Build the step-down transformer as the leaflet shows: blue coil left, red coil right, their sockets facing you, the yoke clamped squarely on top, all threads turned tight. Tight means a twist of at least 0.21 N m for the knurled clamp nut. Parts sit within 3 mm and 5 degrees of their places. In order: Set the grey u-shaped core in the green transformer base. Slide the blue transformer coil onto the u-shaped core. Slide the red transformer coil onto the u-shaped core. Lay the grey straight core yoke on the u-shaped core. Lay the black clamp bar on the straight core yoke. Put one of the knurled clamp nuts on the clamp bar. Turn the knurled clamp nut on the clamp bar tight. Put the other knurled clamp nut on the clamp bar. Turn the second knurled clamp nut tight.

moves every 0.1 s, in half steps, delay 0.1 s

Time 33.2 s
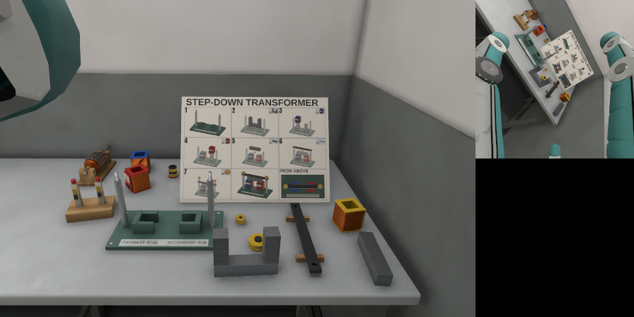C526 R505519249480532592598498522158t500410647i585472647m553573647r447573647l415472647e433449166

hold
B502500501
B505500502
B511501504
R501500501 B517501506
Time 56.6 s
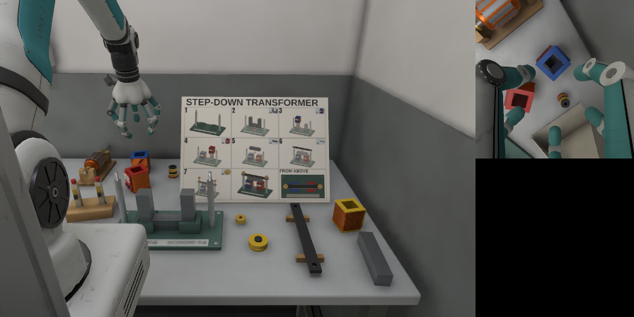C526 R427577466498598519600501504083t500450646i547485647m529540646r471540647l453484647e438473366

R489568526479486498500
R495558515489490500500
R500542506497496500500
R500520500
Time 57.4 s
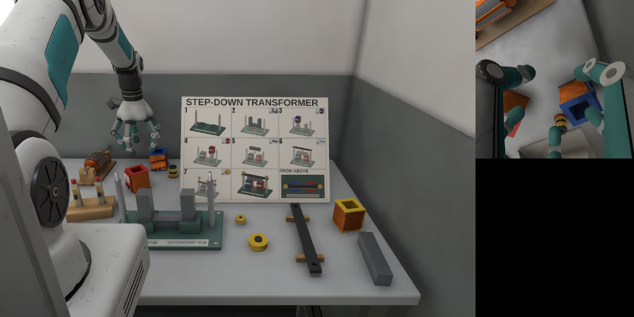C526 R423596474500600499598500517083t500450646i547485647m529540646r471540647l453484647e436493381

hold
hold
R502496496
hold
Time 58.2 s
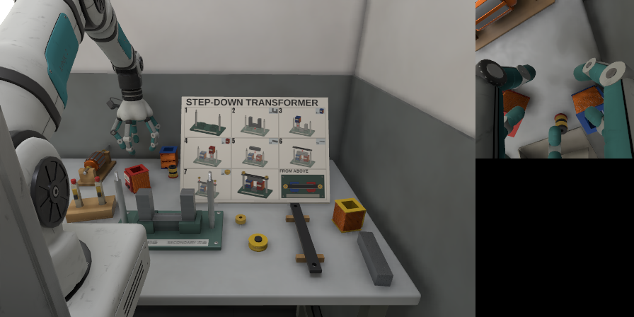C526 R424596474500600500598500517083t500450646i547485647m529540646r471540647l453484647e436492381

R527462508513504496500
R546464515517504495500
R567476523524504494500
R577494527530506494500
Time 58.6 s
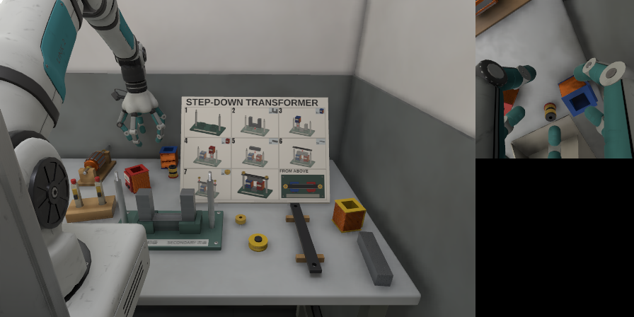C526 R431589477503599511599496515082t500451647i547485647m529539647r471540647l454484647e438487378

R568516524529506496500
R553530519521504497500
R531534510513502496500
R514530503507502499500
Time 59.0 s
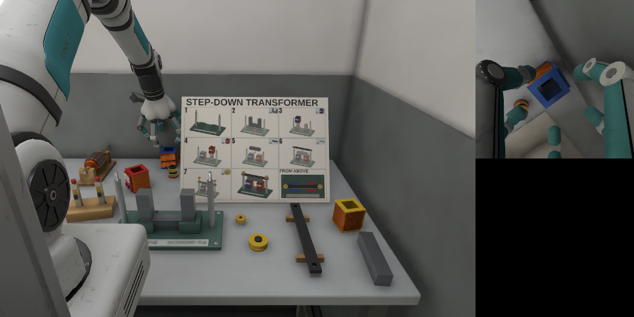C526 R444593483507596528599490510082t500451647i547485647m529539647r471540647l454484647e443483376

R504516499
R503504497501500499500
hold
hold
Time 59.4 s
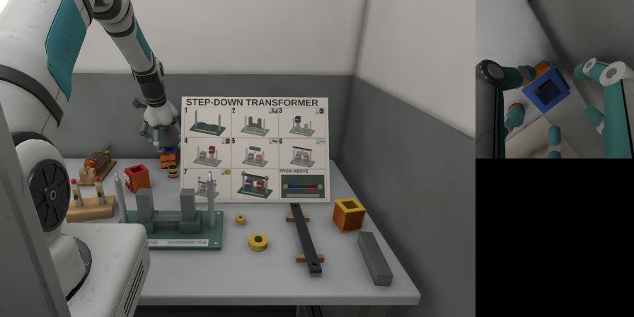C526 R445596483507595530599489509082t500451647i547485647m529539647r471540647l454484647e443485376

R501512499
R503528500501500501500
R503542500
R501544499
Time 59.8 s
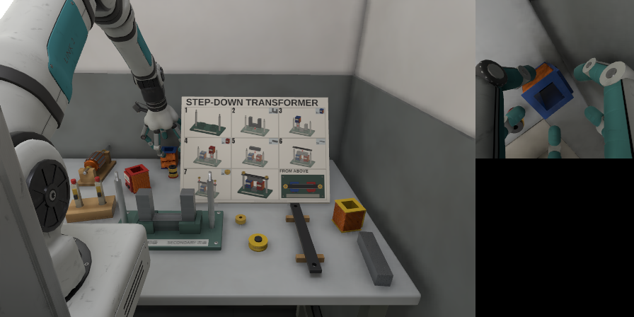C526 R445601483507595530599490509082t500451647i547485647m529539647r471540647l454484647e443486378

R500536497
R500524497
R501512499
hold
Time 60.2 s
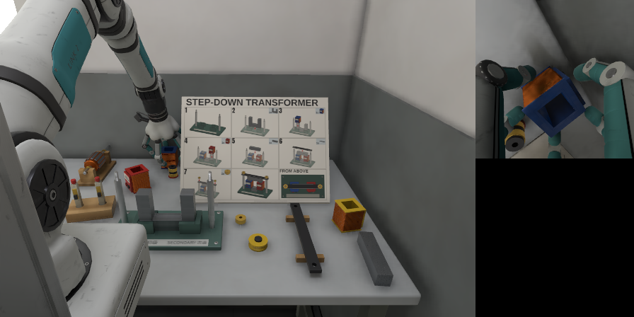C526 R445608483507595530599490509082t500451647i547485647m529539647r471540647l454484647e443490380

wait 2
Rt500503500i496501500m498498500r502497500l503502500
Rt500505500i495502500m497496500r503496500l505502500
Rt500505500i495502500m497496500r503496500l505502500
Rt500505500i495502500m497496500r503496500l505502500
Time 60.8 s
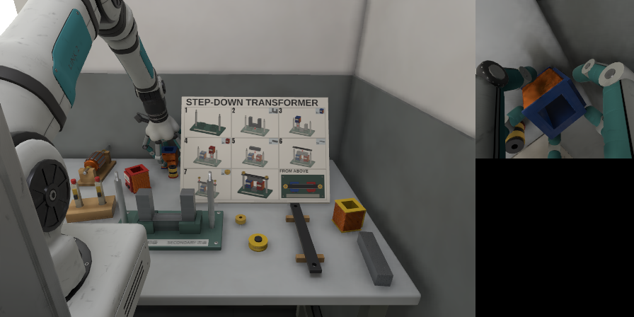C526 R445608483507595530599490509078t500454647i545485647m528538647r472538647l456486647e443490380

Rt500505500i495502500m497496500r503496500l505502500
Rt500505500i495502500m497496500r503496500l505502500
Rt500505500i498500500m497496500r503496500l505501500
Rt500505500i500500499m499500500r503496500l505501500
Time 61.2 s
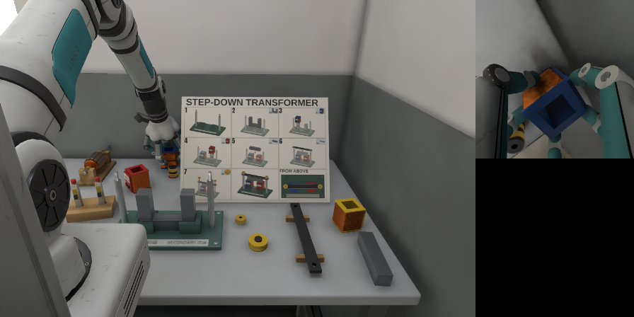C526 R445608484507595531599490509066t500460647i540487647m525534647r476533647l462488647e443490380

Rt500505500m500501500r503496500l501500500
Rt500499500r503496500
Rt500501499i498500499m499498499r501499499l503501499
Rt500513495i481506494m489484493r510485493l519506492
Rt500526489i466511485m479471484r519473483l534511483
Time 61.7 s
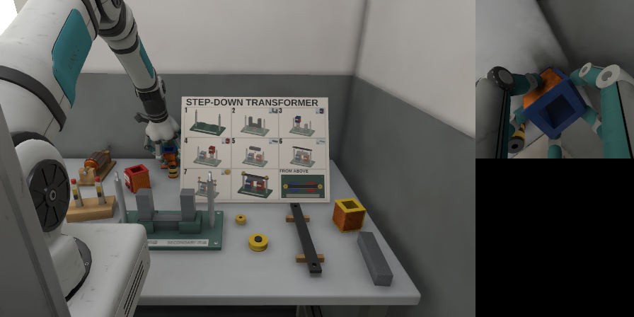C526 R445608483507595530599490509061t500463647i541487646m524534647r479530647l463488647e443490380

Rt500532483i458513476m475465476r524466474l542513474
Rm480467478r522466475
Rm485468481r520467477l541511475
R501492499m486468482
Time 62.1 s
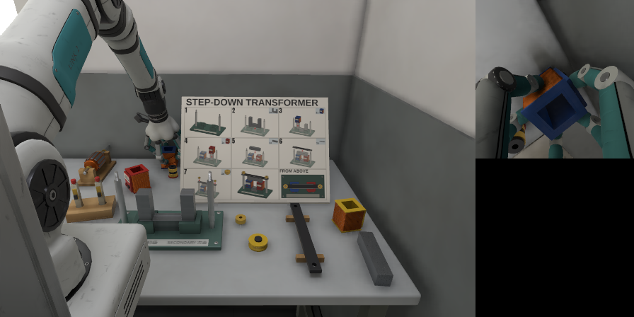C526 R445608483507595530599490509051t500465646i538488645m516529644r482528645l466490646e443491380

R503484497m487468482r519466477
R501470499
R501456499i459512477m488467481r518466477
R500450497
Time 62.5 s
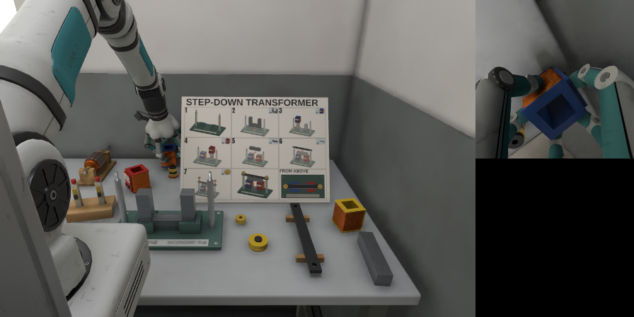C526 R445606483507595530599490509051t500465646i538488645m516529644r482528645l466490646e443489379

R501454499
R501470499m489467482r517465477l541510474
R501484499
hold
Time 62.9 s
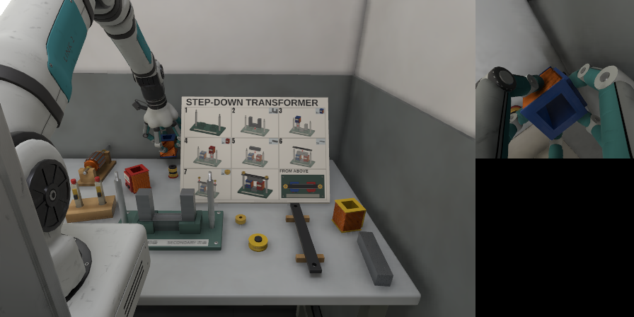C526 R445597484507595531599490509051t500465646i538488645m516529644r482527645l466490646e443485377

Ri459513476m490467482r516465477
hold
R503488497500496500500m491466483r515465478
R503472497500490500500
R502450496500482500500
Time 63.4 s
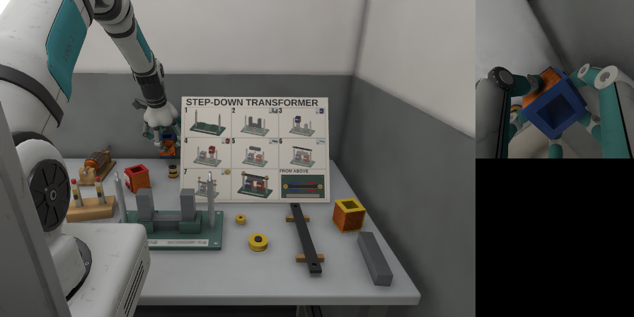C526 R445597483507595530599490510051t500465646i538487645m517529644r482527645l466490646e443485376

R503430494500472500500m492466483r514465478
R505416490497462500500
R505412487497454500500
R502414485499450499500i458514476m493466483r513465479
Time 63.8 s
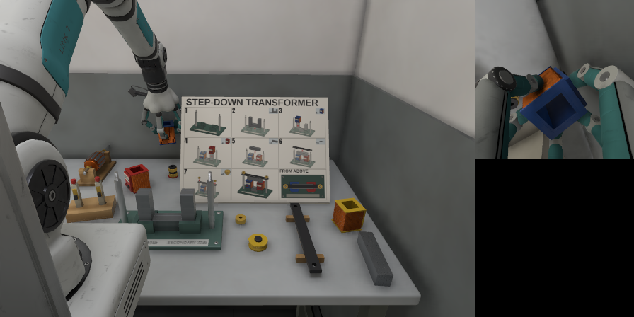C526 R445583482501595530595489530051t500465646i538487645m517528644r482527645l466490646e445479372

R504418480499448499500
R504424475497448500500i458514475m494466483r512465479l542510473
R504430472497448500500
R506434468497448500500m495466484
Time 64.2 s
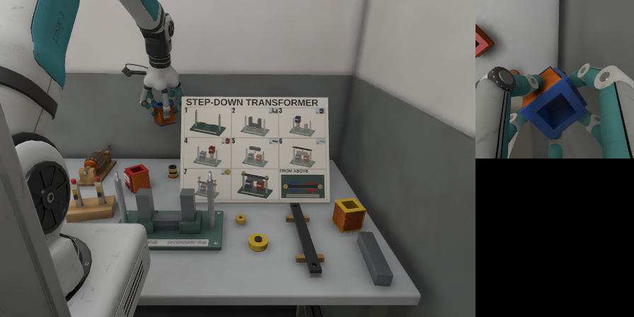C526 R445566478490596527576489564051t500465646i538487645m517528644r482527645l466490646e447472365

R504440463497448500500
R505448458497448500500m496466484r511465480
R505454452497448500500
R505460449497448500500
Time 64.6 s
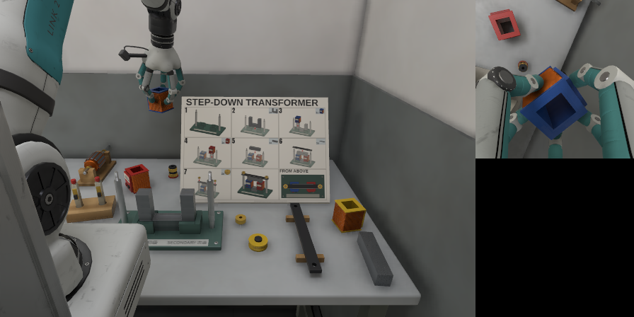C526 R445554471481596520545490589051t500464646i538487645m517528644r482527645l466490646e449467360

R504468445497448500500t500532482i458515475m497466484r510465480
R504478442499448499500
R505484441499448499500
R505490441497448500500m498465484r509465480
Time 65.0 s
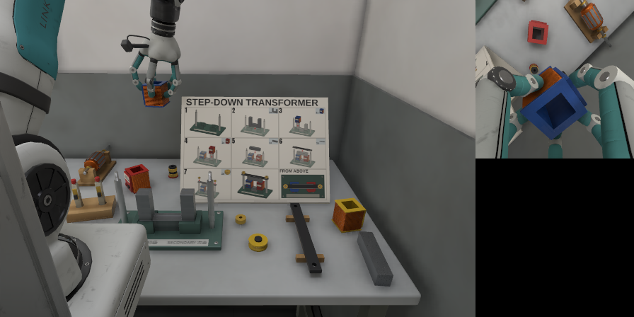C526 R446547459476596511508491599051t500464646i538487645m517528644r482527645l467489646e450463354

R504496439497448500500
R504502439497448500500m499465484r508465480l542510472
R506506438497448500500
R504510439497448500500i458515474m500465485r508465481
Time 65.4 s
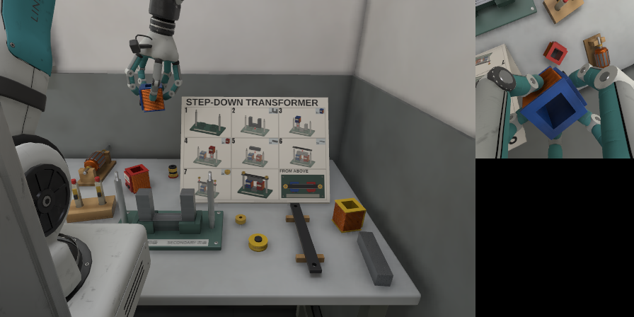C526 R446547446474597499469492595051t500464646i538487645m518528644r482527645l467489646e451460348

R504514439497448500500
R504516439499448499500
R503520438499448499500i458515475m501465485r507465481
R503524438497448500500
